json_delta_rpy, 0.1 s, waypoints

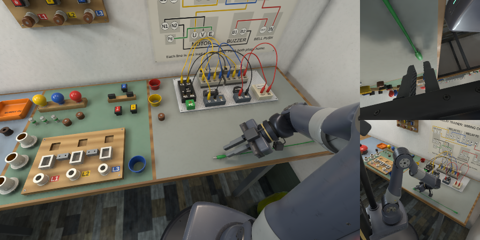R 313 111 41, -38 66 -65, -87 -50 0, 16. Base. Head 20 52. Camera 11 179 545, 58 21 -79, 34 -94 0

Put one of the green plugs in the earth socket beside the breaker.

{"arm": {"position": {"x": -5.9, "y": 8.1, "z": -14.6}, "rotation": {"roll": -0.1, "pitch": -0.3, "yaw": 0.2}}, "base": {"forward": 0.3, "left": 0.0, "turn_left": 0.0}, "head": {"pan": -0.7, "tilt": 0.0}}
